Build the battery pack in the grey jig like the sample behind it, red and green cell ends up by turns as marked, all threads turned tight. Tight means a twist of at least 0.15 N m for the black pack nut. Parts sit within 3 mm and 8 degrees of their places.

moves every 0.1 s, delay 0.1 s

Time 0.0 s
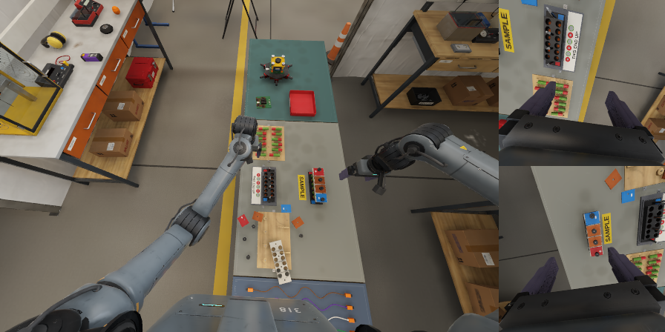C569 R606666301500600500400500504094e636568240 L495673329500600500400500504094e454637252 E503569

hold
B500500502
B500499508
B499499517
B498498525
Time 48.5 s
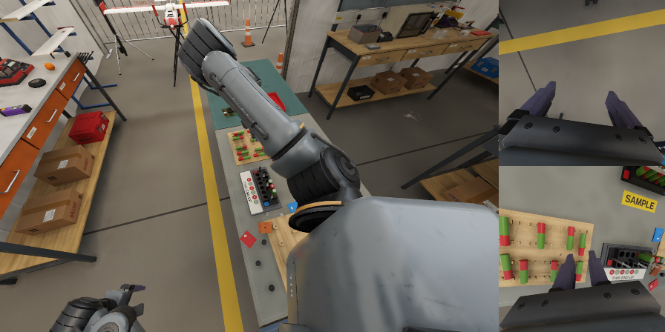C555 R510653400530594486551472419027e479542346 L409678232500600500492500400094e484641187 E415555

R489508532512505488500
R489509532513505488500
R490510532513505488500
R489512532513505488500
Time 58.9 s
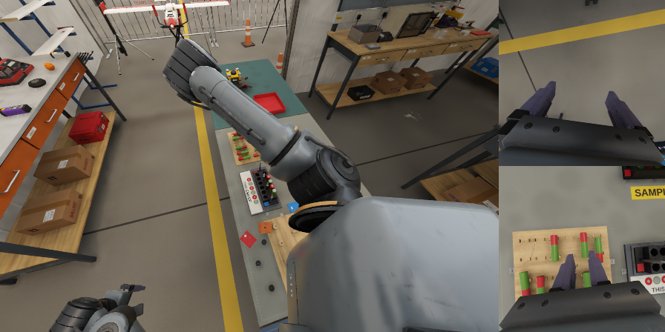C555 R508662404550587507533488406027e471548340 L409677232500600500492500400094e484641187 E415555

R490508525511503486500
R491509524511503487500
R493507518509502490500
R495505513506501493500
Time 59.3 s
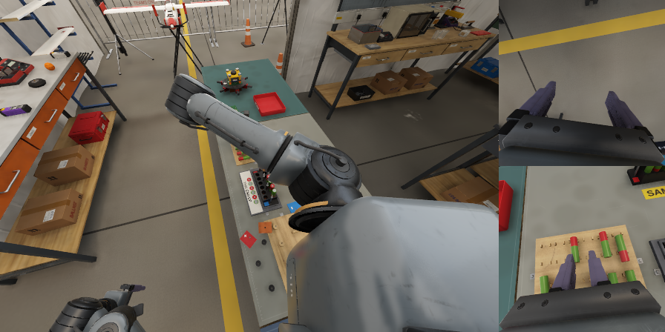C555 R504665414566574516527497404027e467563338 L409677232500600500492500400094e484641187 E415555

R497503507504500496500
R499501504
hold
R500500500500500500500
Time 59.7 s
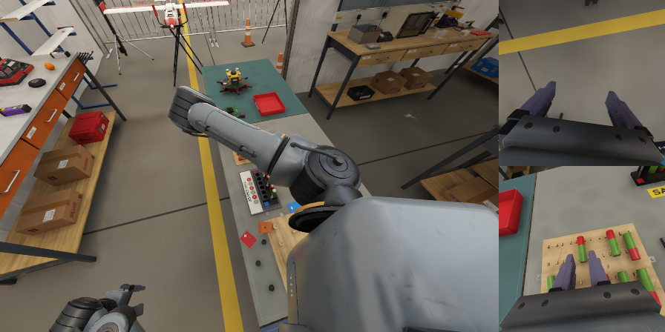C555 R503666416568571519527500404027e467567338 L409677232500600500492500400094e484641187 E415555

hold
R500500500
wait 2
R504510501500501500500
R507520502
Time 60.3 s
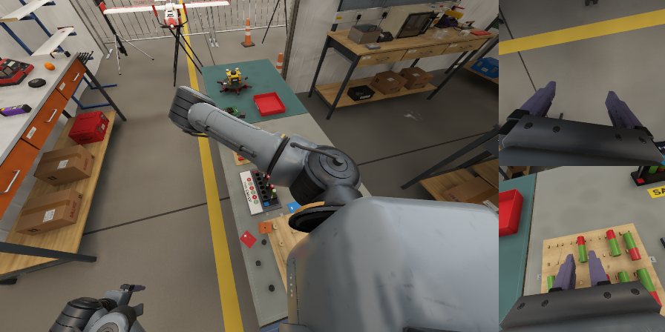C555 R503667416568571518526500403027e467568339 L409677232500600500492500400094e484641187 E415555

R509521502
R508516502
R504509502
R501503501
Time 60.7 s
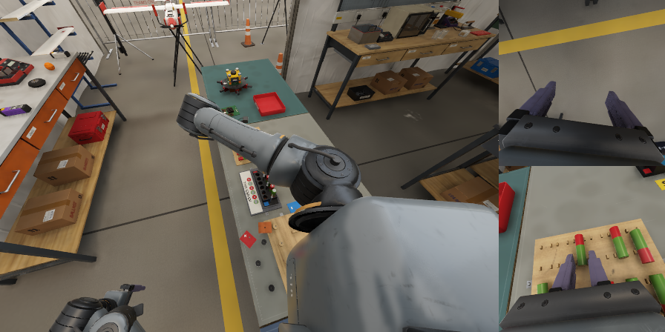C555 R507675417569570518526500403027e469574341 L409677232500600500492500400094e484641188 E415555

hold
R500500500500500500473
hold
hold
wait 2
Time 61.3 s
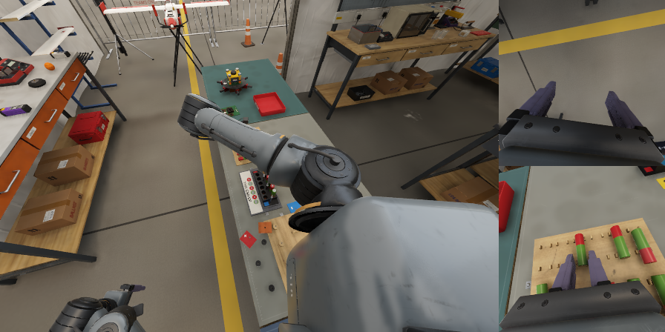C555 R507675417569570518526500403018e469574341 L409677232500600500492500400094e484641187 E415555

hold
hold
hold
R500487499
R500476498499500501500
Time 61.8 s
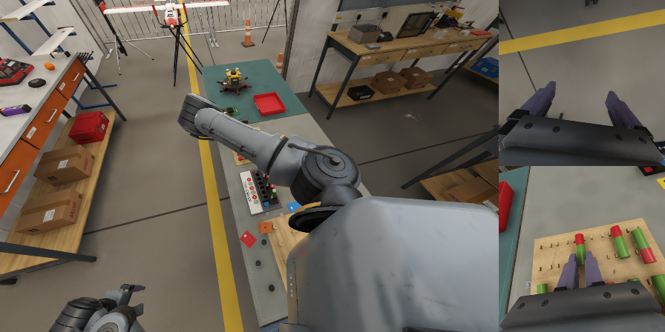C555 R507673417569570518526500403017e468572341 L409678231500600500492500400094e484641187 E415555

R502474491494498505500
R506478484490497508500
R507485480488496509500e504467499
R507492479486496510500e507475503
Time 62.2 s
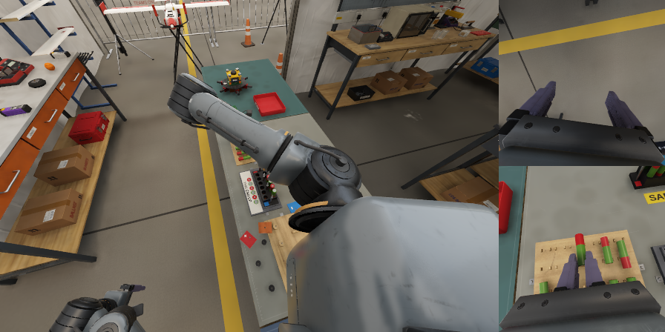C555 R509663411560579512531491405017e469557340 L409678232500600500492500400094e484641187 E415555

R506496479486496511500e510476506
R506496479487495511500
R506496479487495511500
R507496478487495512500
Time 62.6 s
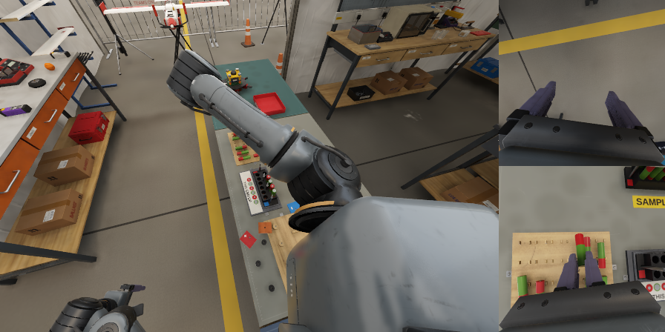C555 R511662402545589498540478411017e474548343 L409678232500600500492500400094e484641188 E415555

R507495478488495512500
R506495479489495512500
R506495479489495512500
R506495478488495513500
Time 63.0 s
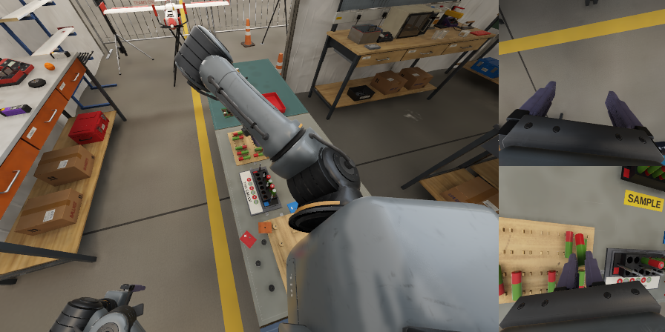C555 R514659392529595485552472419017e480540346 L409678232500600500492500400094e484641188 E415555

R506495478489495513500
R506494479490494513500
R506494479490494513500
R506494479490495513500
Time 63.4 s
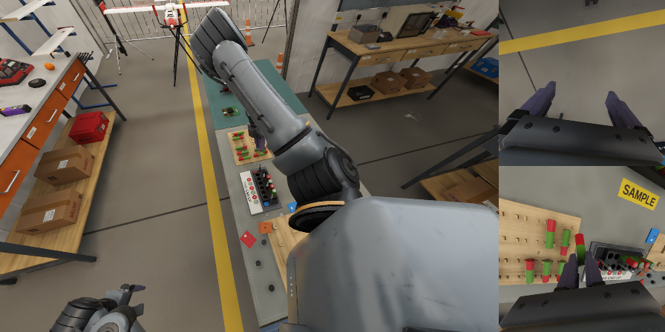C555 R517657382511595471565471429017e489535351 L409678232500600500492500400094e484641188 E415555

R506494479490495514500
R506493478490494514500
R506493479491495514500
R506493479491495515500
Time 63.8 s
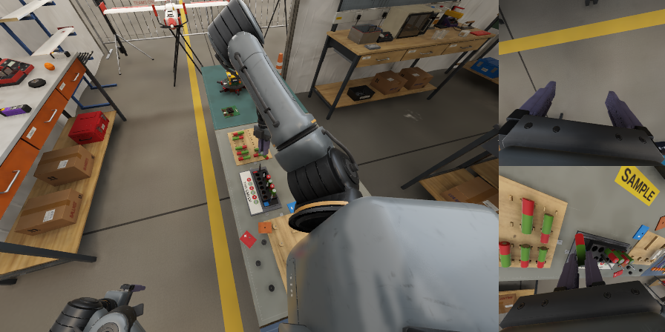C555 R519654373494591458576477439017e498534357 L409678232500600500492500400094e484641187 E415555

R507493479491495515500
R507493479492495515500
R506493479493495515500
R506494479493496515500
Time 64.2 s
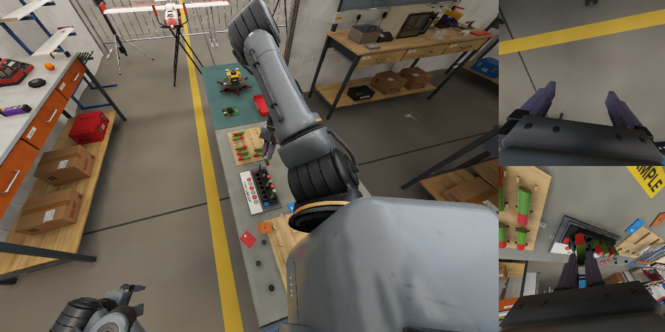C555 R522651364478581446584489448017e507535362 L409678232500600500492500400094e484641187 E415555

R505499478493496514500
R503506477494497513500
R499512482496498508500
R497515489498499503500
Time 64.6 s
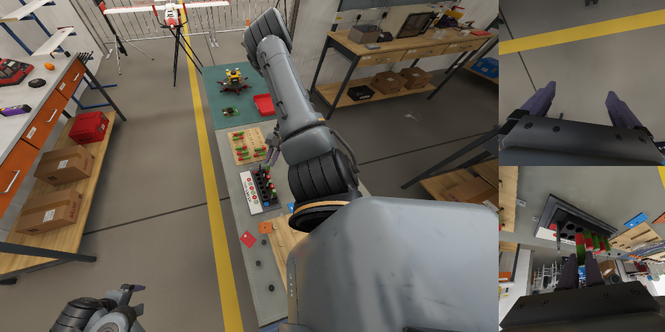C555 R523653354466571438588500452017e514541367 L409678231501600500492500400094e484641188 E415555

R497511495
R499506498
hold
hold
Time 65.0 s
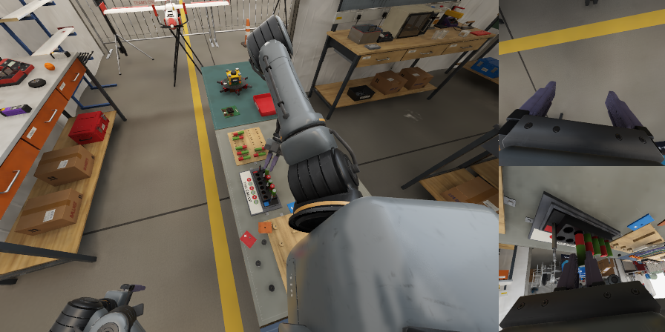C555 R523656353467571438588500452017e515543368 L409678232500600500492500400094e484641188 E415555

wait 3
R499502500500500501500
R499505500
R500507500
R500509500
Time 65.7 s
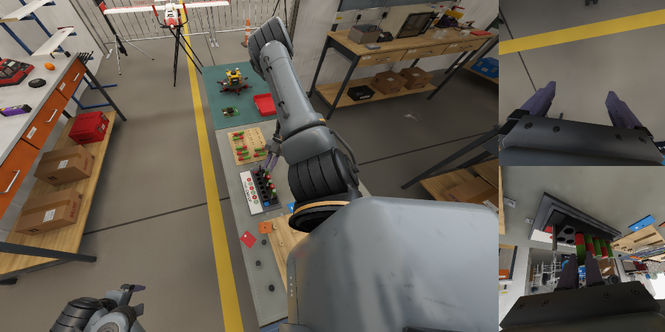C555 R523658353466571438588501452017e516544369 L409678232500600500492500400094e484641187 E415555

R500511499
R500512499
R500507500
hold
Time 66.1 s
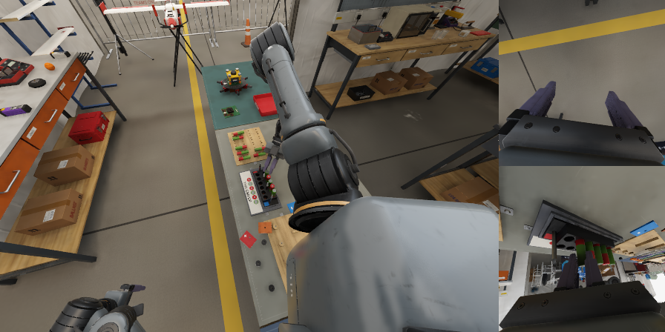C555 R523662353466571438588501452017e517547370 L409678232500600500492500400094e484641187 E415555

hold
R500500500500500500510
R500500500500500500505
hold
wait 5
